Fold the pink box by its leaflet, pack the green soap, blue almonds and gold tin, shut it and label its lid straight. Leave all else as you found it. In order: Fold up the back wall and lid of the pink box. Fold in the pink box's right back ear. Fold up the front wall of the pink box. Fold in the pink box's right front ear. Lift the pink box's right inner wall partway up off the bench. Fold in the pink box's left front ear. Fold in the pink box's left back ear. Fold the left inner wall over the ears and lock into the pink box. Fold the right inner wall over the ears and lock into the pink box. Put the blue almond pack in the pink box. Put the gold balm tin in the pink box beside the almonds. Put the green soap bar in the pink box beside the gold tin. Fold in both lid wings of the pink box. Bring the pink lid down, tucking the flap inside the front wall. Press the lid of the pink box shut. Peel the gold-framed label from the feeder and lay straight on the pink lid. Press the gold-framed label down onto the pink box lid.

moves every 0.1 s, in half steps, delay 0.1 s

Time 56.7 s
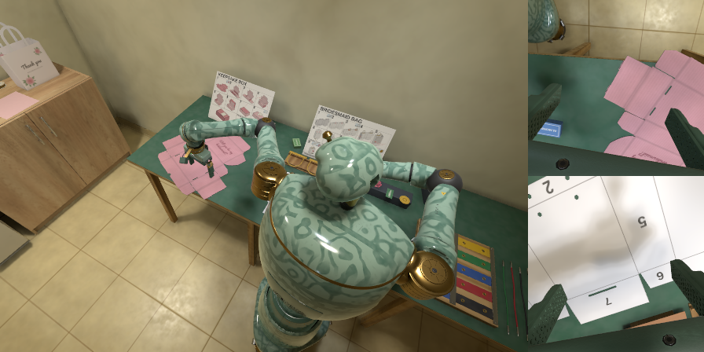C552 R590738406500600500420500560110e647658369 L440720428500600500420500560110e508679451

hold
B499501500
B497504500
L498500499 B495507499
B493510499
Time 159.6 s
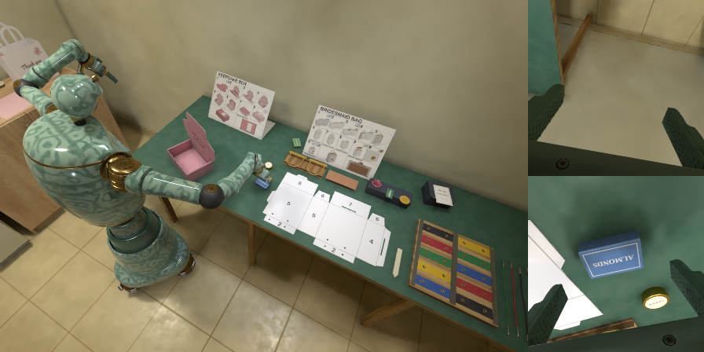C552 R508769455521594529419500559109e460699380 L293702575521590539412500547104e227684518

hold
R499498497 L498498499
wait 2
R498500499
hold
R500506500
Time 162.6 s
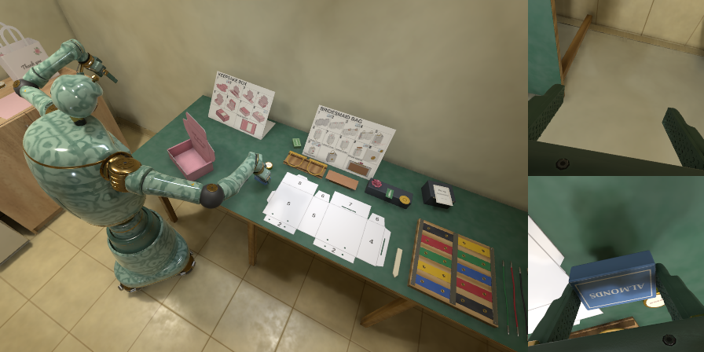C552 R509769456521593529419500559074e460700381 L293702574521590539412500547104e227684518

R463426483500506500500
R445450479499506502500
R422476476
R406496476500504500500
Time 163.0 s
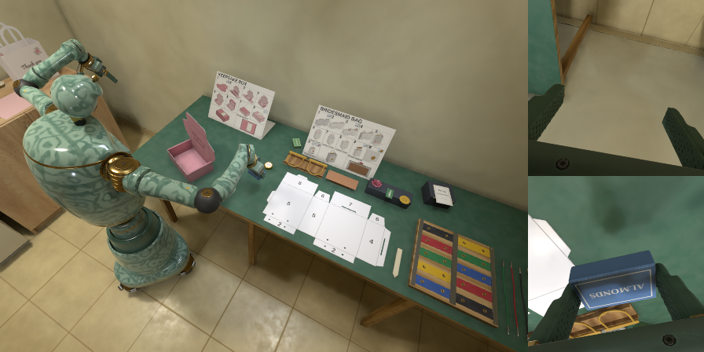C552 R499752452523593528422500563074e458693372 L293702574521590539412500547104e227684518

R397508472500506500500
R394510472499506502500
R394512472499506502500
R394514472499506502500
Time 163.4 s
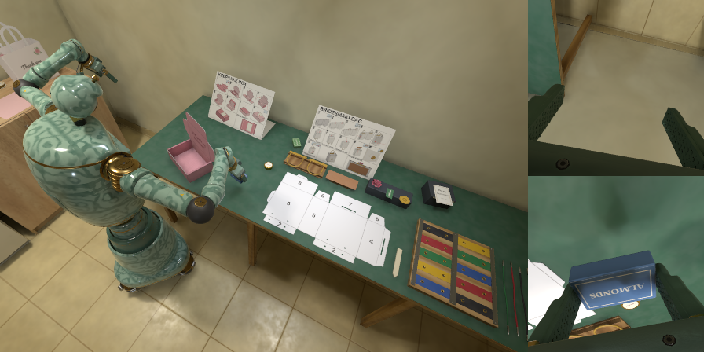C552 R479753447524593527425501566074e455692362 L293702574521590539412500547104e227684518

R393512474501504503500
R395512478501504503500
R397512493497506505500
R401512513493506507500e526510552
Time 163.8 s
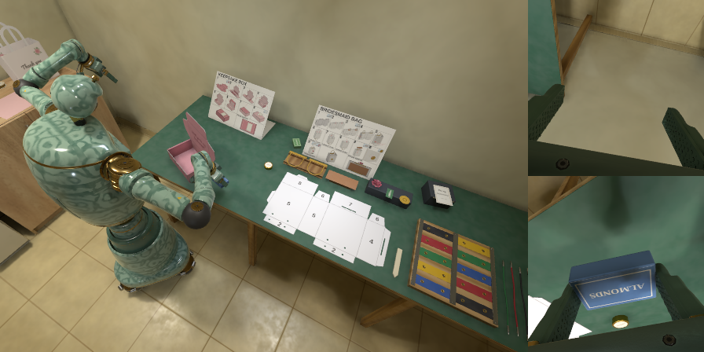C552 R454756441524594526428500569074e452692357 L293702574521590539412500547104e227684518

R407510538493504507500
R414508556492506505500
R417508566497506501500
R419508571503506495500
